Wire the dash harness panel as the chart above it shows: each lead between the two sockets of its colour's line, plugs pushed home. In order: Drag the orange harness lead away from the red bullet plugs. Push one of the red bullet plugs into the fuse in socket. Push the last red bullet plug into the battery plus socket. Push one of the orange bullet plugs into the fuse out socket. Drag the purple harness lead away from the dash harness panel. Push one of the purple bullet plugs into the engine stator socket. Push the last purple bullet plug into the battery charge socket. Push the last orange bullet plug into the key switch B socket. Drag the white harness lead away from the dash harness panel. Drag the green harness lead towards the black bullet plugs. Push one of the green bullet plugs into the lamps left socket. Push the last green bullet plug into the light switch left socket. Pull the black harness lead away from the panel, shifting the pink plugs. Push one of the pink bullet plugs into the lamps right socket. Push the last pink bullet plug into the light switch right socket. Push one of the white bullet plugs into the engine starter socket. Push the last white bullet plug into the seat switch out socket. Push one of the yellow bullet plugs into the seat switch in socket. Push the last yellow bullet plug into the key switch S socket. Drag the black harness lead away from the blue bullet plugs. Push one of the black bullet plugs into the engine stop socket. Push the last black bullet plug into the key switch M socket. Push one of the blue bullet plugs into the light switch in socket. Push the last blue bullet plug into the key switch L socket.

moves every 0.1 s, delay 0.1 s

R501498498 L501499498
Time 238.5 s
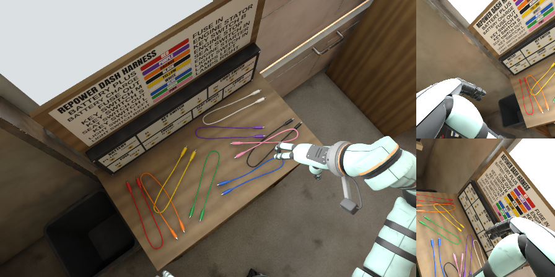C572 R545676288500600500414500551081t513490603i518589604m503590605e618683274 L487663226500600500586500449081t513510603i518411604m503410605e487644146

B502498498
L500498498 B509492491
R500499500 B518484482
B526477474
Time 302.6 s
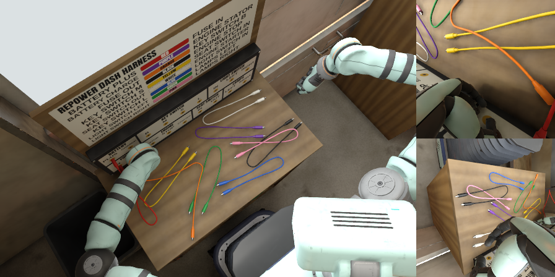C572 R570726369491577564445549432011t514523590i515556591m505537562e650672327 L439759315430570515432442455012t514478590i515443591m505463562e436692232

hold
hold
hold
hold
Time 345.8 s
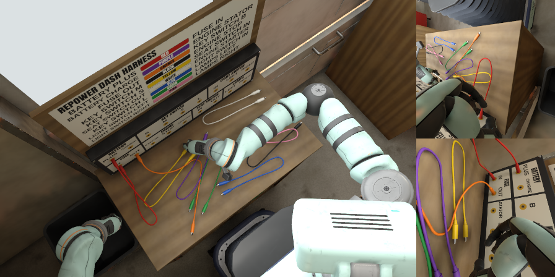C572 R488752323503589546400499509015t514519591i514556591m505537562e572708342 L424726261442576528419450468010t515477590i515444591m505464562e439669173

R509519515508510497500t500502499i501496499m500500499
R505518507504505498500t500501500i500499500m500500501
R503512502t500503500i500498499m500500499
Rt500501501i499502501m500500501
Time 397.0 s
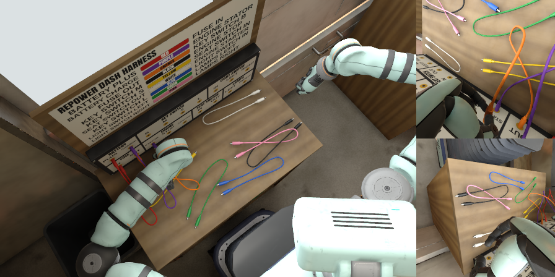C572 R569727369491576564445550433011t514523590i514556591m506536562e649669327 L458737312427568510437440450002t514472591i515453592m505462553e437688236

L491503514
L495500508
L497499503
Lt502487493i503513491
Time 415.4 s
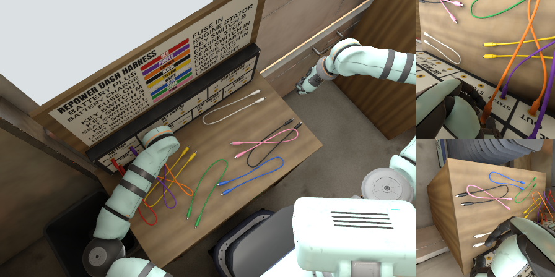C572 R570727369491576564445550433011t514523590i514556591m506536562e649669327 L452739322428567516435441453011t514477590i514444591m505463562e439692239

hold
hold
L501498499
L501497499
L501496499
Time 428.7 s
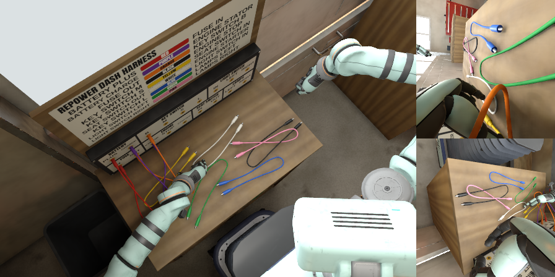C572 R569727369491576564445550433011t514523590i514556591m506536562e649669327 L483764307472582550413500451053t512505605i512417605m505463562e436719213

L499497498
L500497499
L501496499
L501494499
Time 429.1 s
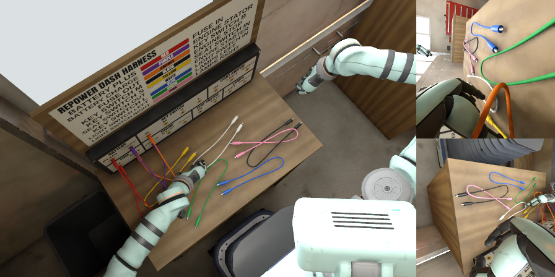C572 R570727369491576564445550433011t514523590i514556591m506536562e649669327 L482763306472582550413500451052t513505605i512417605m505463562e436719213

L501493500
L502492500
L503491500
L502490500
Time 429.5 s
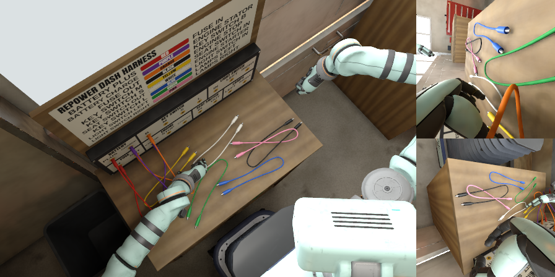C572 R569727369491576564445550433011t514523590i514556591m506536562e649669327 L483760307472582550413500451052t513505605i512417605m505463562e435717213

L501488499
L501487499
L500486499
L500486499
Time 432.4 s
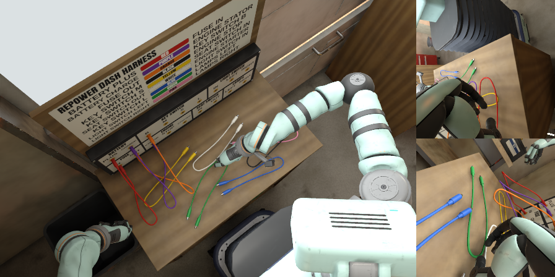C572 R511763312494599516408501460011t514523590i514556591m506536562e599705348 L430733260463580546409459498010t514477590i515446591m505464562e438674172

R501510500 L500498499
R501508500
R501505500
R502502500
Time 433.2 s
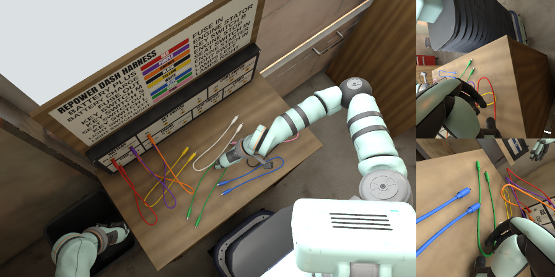C572 R511769312493599516408500460011t514523590i514556591m506536562e599709347 L429732259462580546409458498011t514477590i514444591m505464563e439674171

hold
Ri500500501 L502498500
hold
L502498500
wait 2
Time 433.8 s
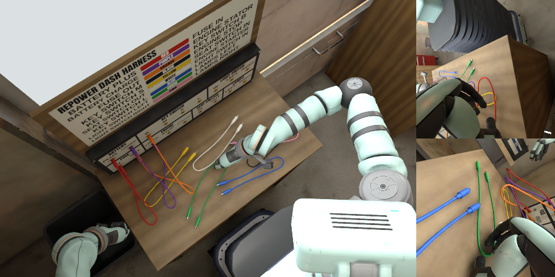C572 R511768312493599516408500460010t514523591i514556591m506536562e599709347 L429732260462580546409458498011t514477590i514444591m505464563e439674171

Rt500502500i500498501
Rt500505500i500495501
hold
Ri500495500
R502501500i500495500
Ri500495500
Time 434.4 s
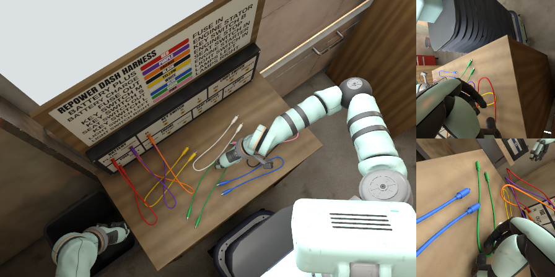C572 R511768312493599516408500460004t514527591i515551591m506536562e599709347 L429732260462580546409458498011t514477590i514444591m505464563e439674171

Rt500501500i500496501
Rt500503500i500496501
Rt500503500i500496500
Rt500504500i500496500
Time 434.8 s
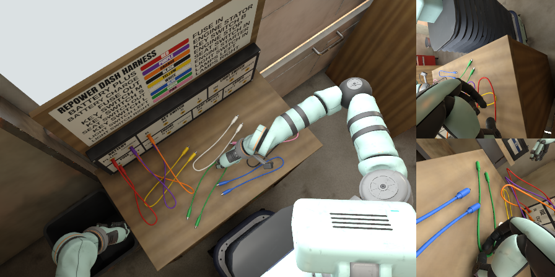C572 R511768312493599516408500460000t514529591i516546591m506536562e599709347 L429732260462580546409458498011t514477590i514444591m505464563e439674171

Rt500504500
Rt500504500i500496500
Rt500504500
Rt500502500i500498500
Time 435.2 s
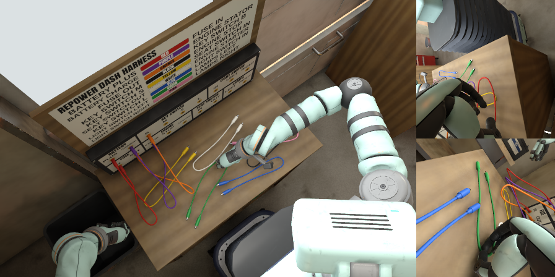C572 R511768312493599516408500460000t514532591i516544591m506536562e599709347 L430732260462580546409458498011t514477590i514444591m505464563e439674171

Rt501503498i501497498
Rt501506497i501495497m500500498
Rt501508495i501493495m500500497
Ri501493496
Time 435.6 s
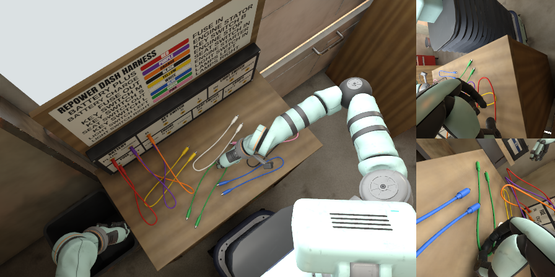C572 R511768312493599516408500460000t514532591i516544591m506536561e599709347 L429732260462580546409458498011t514477590i514444591m505464563e439674171

Rm500500497
Ri497494497m500500497
Rt499509496
Rm500500497
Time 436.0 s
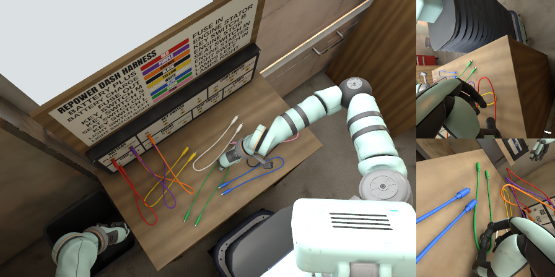C572 R511768312493599516408500460000t516531591i519543591m506536557e599709347 L429732260462580546409458498011t514477590i514444591m505464563e439674171

hold
Rm500500497
Ri500493496
R501500501m500501498
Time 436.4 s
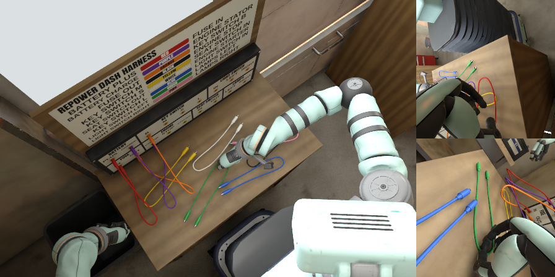C572 R511768312493599516408500460000t515532591i518543591m506536554e599709347 L430732260462580546409458498011t514477590i514444591m505464563e439674171

R501497500
R500494500
R500489498500500501500
R500484496t501506497i501495497
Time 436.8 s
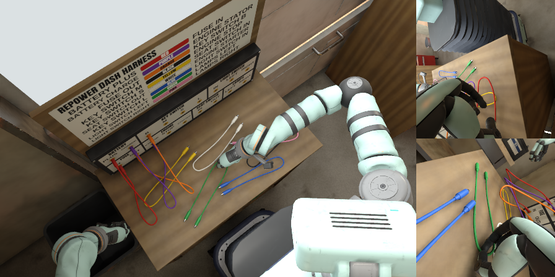C572 R511767312493599516408500460000t514532591i516543592m506537553e599708347 L429732260462580546409458498011t514477590i514444591m505464563e439674171

R498479495499500502500t501504498i501497498
R497476493m500500501
R496472492499500503500m500500502
R494468490498500504500
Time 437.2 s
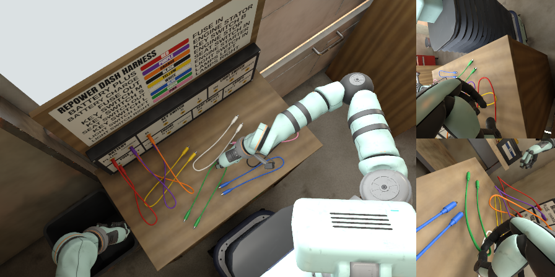C572 R509758309491598515408497460000t514532591i516543592m506537553e598704348 L430732260462580546409458498011t514477590i514444591m505464563e439674171

R493464487498500505500
R493462485497500506500
R492460485497500506500
R491459485497500507500t501505498i500496498
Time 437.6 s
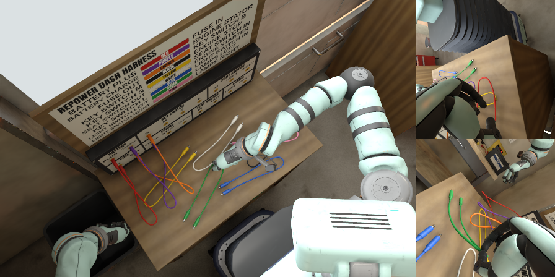C572 R505742304483598511409488461000t514532591i517543592m506537555e596698349 L429732260462580546409458498011t514477590i514444591m505464563e439674171

R492459484497500508500
R493459486496500508500
R494459488496500507500t501504498
R495460490497500507500t501505497
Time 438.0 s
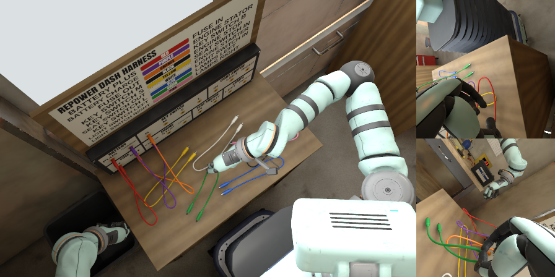C572 R501724297472596506411477462000t514532591i516543592m506537555e592691349 L429732260462580546409458498011t514477590i514444591m505464563e439674171

R496464492497500507500t501504498
R498467494497500507500
R499470496498500506500
R500474497498500504500
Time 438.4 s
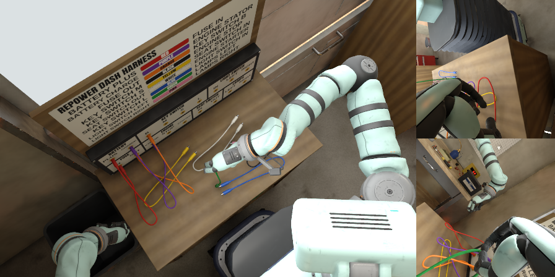C572 R499709294463593503413466463000t514532591i516543592m506537555e592684349 L429732260462580546409458498011t514477590i514444591m505464563e439674171

R501480498498499503500
R501484498499499503500
R501488499m500500501
R501491500500501501500
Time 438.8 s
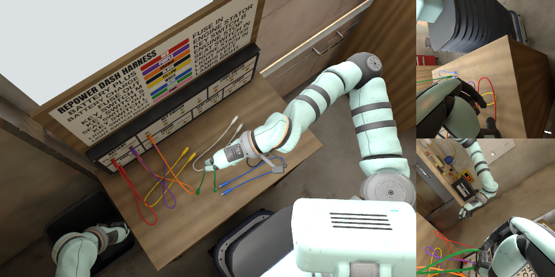C572 R498701293459591501415462463000t514532591i516543592m506537555e592680348 L429732260462580546409458498011t514477590i514444591m505464563e439674171

hold
R502497500500500501500
hold
hold
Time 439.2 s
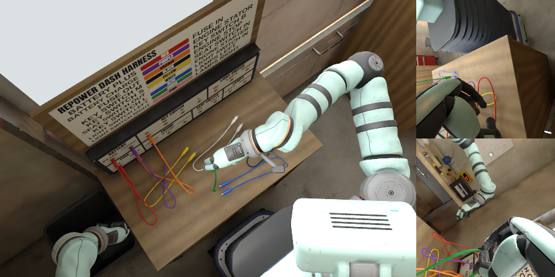C572 R498699293458591501415461463000t514532591i516543592m506537556e592679348 L429732260462580546409458498011t514477590i514444591m505464563e439674171

hold
R501499499
hold
hold
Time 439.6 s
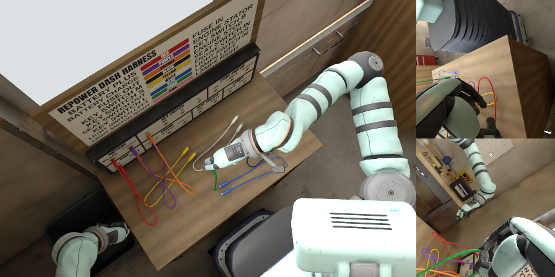C572 R498699293458591501416461463000t514532591i516543592m506537556e592679348 L429732260462580546409458498011t514477590i514444591m505464563e439674171

hold
hold
hold
hold
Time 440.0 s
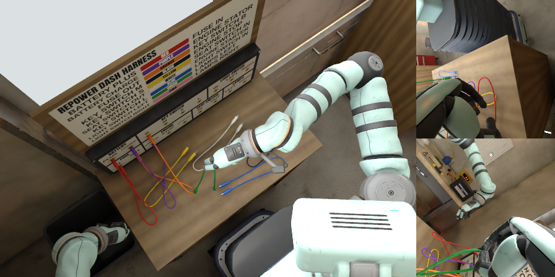C572 R498699293458591501416461463000t514532591i516543592m506537556e592679348 L429732260462580546409458498011t514477590i514444591m505464563e439674171

hold
hold
hold
hold
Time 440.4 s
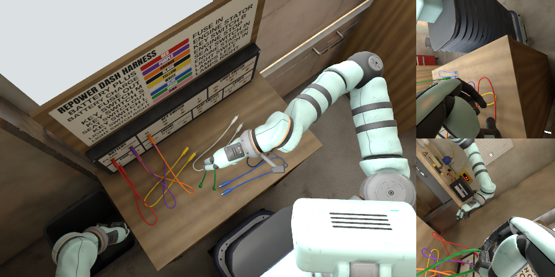C572 R498699293458591501416461463000t514532591i516543592m506537556e592679348 L429732260462580546409458498011t514477590i514444591m505464563e439674171

hold
hold
hold
hold
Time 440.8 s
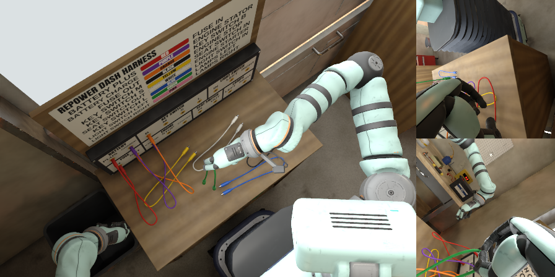C572 R498699293458591501416461463000t514532591i516543592m506537556e592679348 L429732260462580546409458498011t514477590i514444591m505464563e439674171

hold
hold
hold
hold
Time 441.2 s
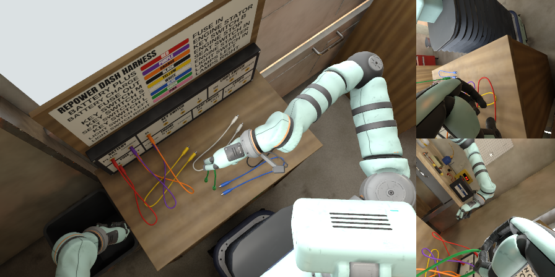C572 R498699293458591501416461463000t514532591i516543592m506537556e592679348 L429732260462580546409458498011t514477590i514444591m505464563e439674171

hold
hold
hold
hold
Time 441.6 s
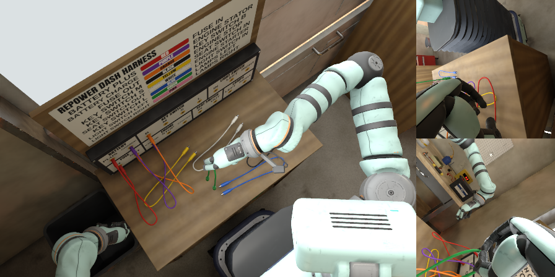C572 R498699293458591501416461463000t514532591i516543592m506537556e592679348 L429732260462580546409458498011t514477590i514444591m505464563e439674171

hold
hold
hold
hold
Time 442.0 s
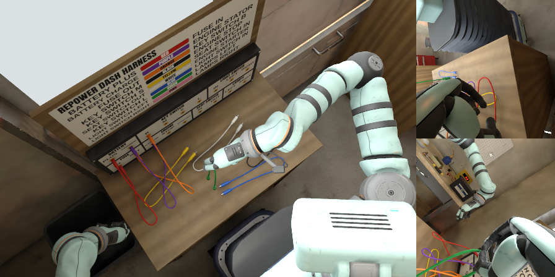C572 R498699293458591501416461463000t514532591i516543592m506537556e592679348 L429732260462580546409458498011t514477590i514444591m505464563e439674171

hold
hold
hold
hold
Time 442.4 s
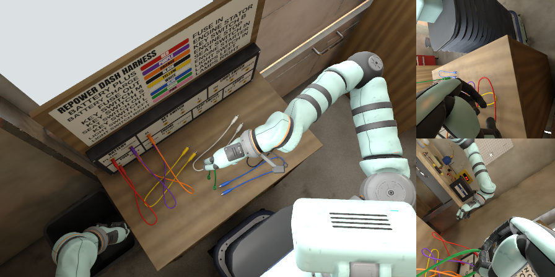C572 R498699293458591501416461463000t514532591i516543592m506537556e592679348 L429732260462580546409458498011t514477590i514444591m505464563e439674171

hold
R503499503499501499500
R505499508499502498500
R507498512498504498500
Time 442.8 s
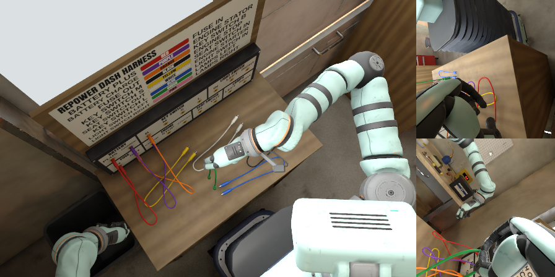C572 R499699294459591501415462465000t514532591i516543592m506537556e593679348 L429732260462580546409458498011t514477590i514444591m505464563e439674171

R509498516498505497500
R511499521497507496500
R513499526496509495500
R515498531495511494500
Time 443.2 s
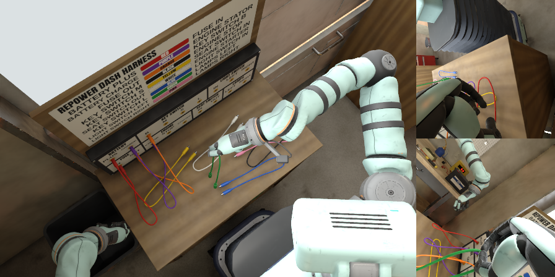C572 R502699303464593500410465474000t514532591i516543592m506537556e599678348 L429732260462580546409458498011t514477590i514444591m505464563e439674171

R517498536495512493500
R519499541494514493500
R520499544492516493500
R521499546492517493500t501505497m500500499
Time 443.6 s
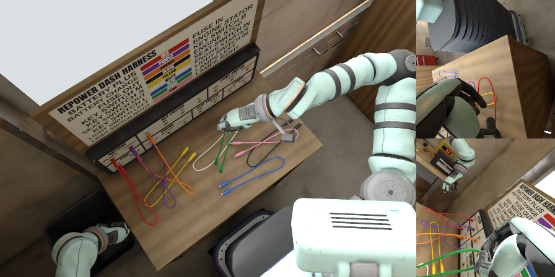C572 R510700319473596497404473496000t514532591i516543592m506537556e611675347 L429732260462580546409458498011t514477590i514444591m505464563e439674171

R522499547492517494500t501506497i501495497m500500498
R522499547493518494500t501507496i501494496
R522500547493518494500
R523502543493518495500t502508496i502493496m500500499
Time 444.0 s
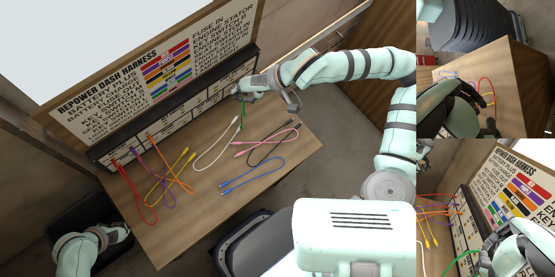C572 R519700340481598491404483524000t514532591i516543592m506537554e622673344 L430732260462580546409458498011t514477590i514444591m505464563e439674171

R523505538494517496500
R524508530495515496500
R525511522495513497500
R526514512495510498500t501507496i501494496
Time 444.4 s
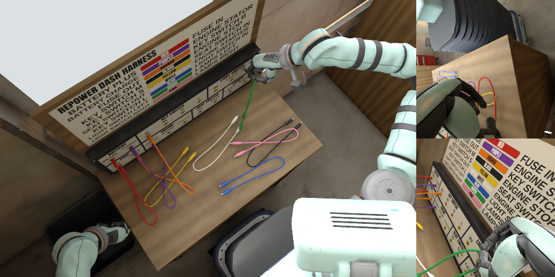C572 R530703356484598485413493548000t514532591i516543592m506537553e629673341 L430732260462580546409458498011t514477590i514444591m505464563e439674171

R526516502495508498500t501505497i501496497
R527520491495505499500t501504498i501497498m500500501
R527523482495502500500
R528525475495500501500t501505498i501496498
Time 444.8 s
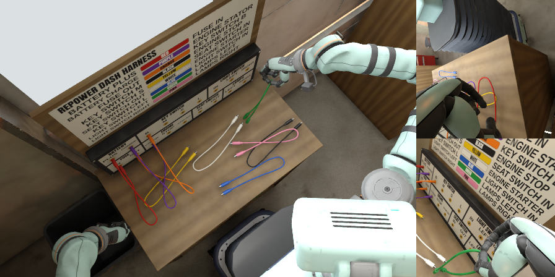C572 R541712355483596479418498557000t514532591i516543592m506537554e639672336 L430732260462580546409458498011t514477590i514444591m505464563e439674171

R528527469494498501500t501506497
R527529465494497502500i501495497
R526531465494497502500t501507496i501494496m500500499
R524533467493497502500i500493496
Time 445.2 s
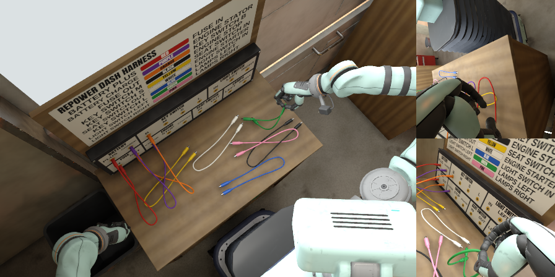C572 R553725341481594472417500555000t515532591i517543592m506537554e650669326 L430732260462580546409458498011t514477590i514444591m505464563e439674171

R522535469493496502500t500508495
R520536473494496502500
R518537476494497502500t499509495
R515536480494497502500
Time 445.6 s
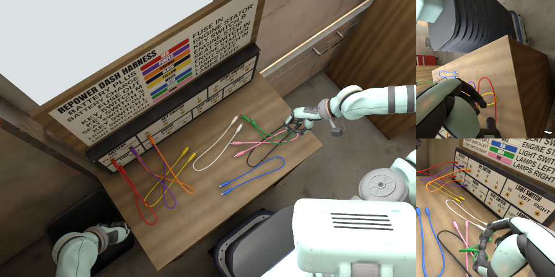C572 R562741328480590462414502551000t516532591i521542592m506537553e655667320 L430732260462580546409458498011t514477590i514444591m505464563e439674172

R512534483494497502500
R510531486495497501500
R508528489496498501500
R506523493497498501500
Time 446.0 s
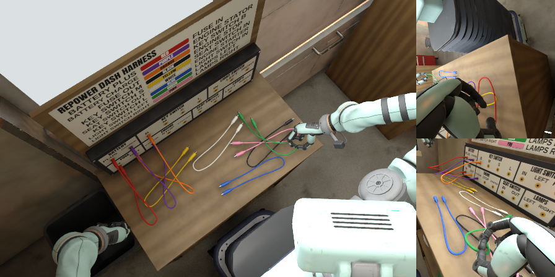C572 R567756321479586454412504547000t516532591i521542592m506537553e654672323 L430732260462580546409458498011t514477590i514444591m505464563e439674172

R505518495498498500500
R504514496498499500500t499508496i496496497
R503510497t499506497i496498498
R502507498t499505497m500500501
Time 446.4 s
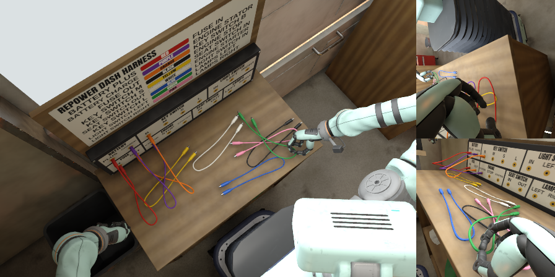C572 R568764319479584450411505545000t515532591i518543592m506537553e653678326 L430732260462580546409458498011t514477590i514444591m505464563e439674171

R502505499500499500500
Rm500500502
hold
hold
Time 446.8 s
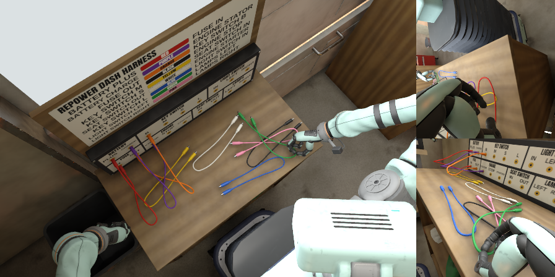C572 R569766319480584450411505544000t514532591i516543592m506537554e653680326 L430732260462580546409458498011t514477590i514444591m505464563e439674171

hold
hold
R501499500
hold
hold
